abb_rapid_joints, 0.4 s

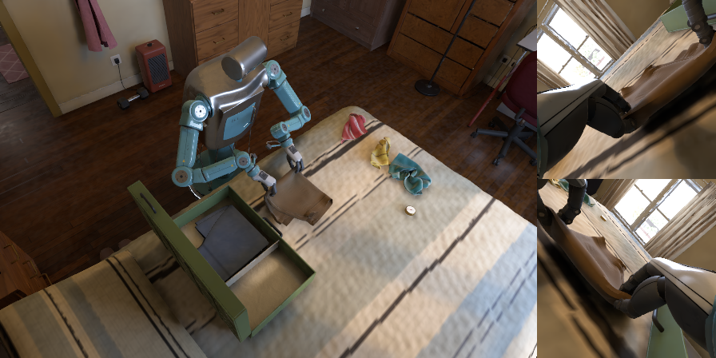R joints 51 44 -48 127 18 -71 47, 561 -149 77, 25 7 -97, 93 26 26, 5, tips 16 32 125, 23 51 126, 4 53 125. L joints 59 19 -64 120 -2 -98 65, 548 45 77, 25 0 -97, -97 0 -25, 5, tips 16 -37 123, 21 -57 125, 4 -57 125. Torso joints 119. Base. Camera 1154 -902 1409, -39 48 -79, 71 70 7
T_ROB_R: MoveAbsJ [50.9,43.9,-48.4,127.0,18.2,-70.8,47.4], vmax, fine, tool0;
T_ROB_R: g_MoveTo 5.2;
T_ROB_R: Set_thumb [16.3,32.0,124.6];
T_ROB_R: Set_index [23.2,51.1,125.9];
T_ROB_R: Set_middle [4.3,53.3,125.4];
T_ROB_L: MoveAbsJ [58.7,18.9,-63.9,120.1,-2.5,-98.0,65.0], vmax, fine, tool0;
T_ROB_L: g_MoveTo 5.5;
T_ROB_L: Set_thumb [16.1,-36.8,122.8];
T_ROB_L: Set_index [20.7,-57.1,124.7];
T_ROB_L: Set_middle [4.3,-57.4,124.8];
Set_torso [119.0];
Set_base [0.0,0.0,0.0];

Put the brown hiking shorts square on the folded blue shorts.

T_ROB_R: MoveAbsJ [57.4,41.5,-46.0,127.0,23.6,-78.0,46.4], vmax, fine, tool0;
T_ROB_R: g_MoveTo 0.1;
T_ROB_R: Set_thumb [17.4,54.6,116.6];
T_ROB_R: Set_index [19.9,37.1,119.9];
T_ROB_R: Set_middle [4.3,47.0,122.0];
T_ROB_L: MoveAbsJ [63.7,16.9,-59.5,120.3,2.7,-102.4,61.5], vmax, fine, tool0;
T_ROB_L: g_MoveTo 0.0;
T_ROB_L: Set_thumb [17.2,-51.7,117.8];
T_ROB_L: Set_index [20.1,-45.4,119.9];
T_ROB_L: Set_middle [4.6,-51.9,122.1];
Set_base [0.0,0.1,0.0];
